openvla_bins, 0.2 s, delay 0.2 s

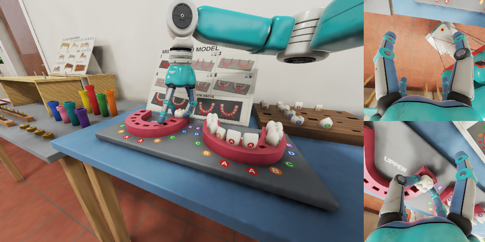R -5 -26 356, -2 92 39, 84 22 -49, 23, tips 0 -18 123, 75 0 122, 0 18 123, -83 0 119. L -229 -161 83, 0 92 39, 88 -19 44, 126, tips 0 73 123, 73 0 123, 0 -73 123, -73 0 123. Base. Head -29 23. Camera 975, 0 -92 -39

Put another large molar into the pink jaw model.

128 127 128 128 128 128 54 128 123 129 128 128 128 128 134 129 128 128 128 128 128 128 128 128 128 255 128 128 128 128 128 128 128 128 128 128 128 128 128 128 128 128 128
